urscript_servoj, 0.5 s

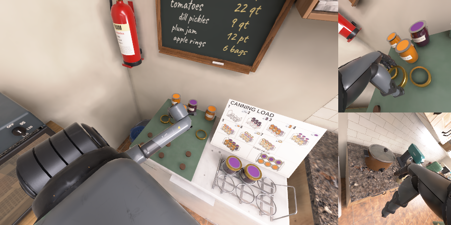R joints 75 134 -76 115 -90 57 -140, 429 -500 443, 2 -1 -100, 82 -57 2, 96, tips 17 -13 122, 29 106 123, 6 107 125, -18 107 121. L joints 1 17 -11 99 -17 -81 66, 521 353 97, -1 0 -100, -62 -79 0, 66, tips 17 -5 124, 27 -88 125, 6 -88 125, -13 -41 58. Torso joints 838. Base. Camera 110 50 740, 51 43 -75, 65 -76 0
servoj([1.3103, 2.3437, -1.3280, 2.0058, -1.5750, 0.9951, -2.4361]) # right
rq_move(0) # right
set_thumb([0.017, -0.013, 0.122]) # right
set_index([0.029, 0.106, 0.123]) # right
set_middle([0.006, 0.107, 0.125]) # right
set_ring([-0.018, 0.107, 0.121]) # right
servoj([0.0096, 0.2965, -0.1991, 1.7225, -0.2952, -1.4093, 1.1597]) # left
rq_move(80) # left
set_thumb([0.017, -0.005, 0.124]) # left
set_index([0.027, -0.088, 0.125]) # left
set_middle([0.006, -0.088, 0.125]) # left
set_ring([-0.013, -0.041, 0.058]) # left
set_torso([0.838])
set_base([0.000, 0.000, 0.0000])

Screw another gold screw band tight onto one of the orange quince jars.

servoj([1.3111, 2.3458, -1.3279, 2.0066, -1.5731, 0.9958, -2.4377]) # right
servoj([0.4137, 0.2258, -0.0954, 1.3918, -0.3881, -1.7514, 1.4574]) # left
rq_move(120) # left
set_thumb([0.018, -0.022, 0.123]) # left
set_index([0.026, -0.079, 0.124]) # left
set_middle([0.006, -0.080, 0.124]) # left
set_ring([-0.013, -0.043, 0.056]) # left
set_base([0.000, 0.000, -0.0001])
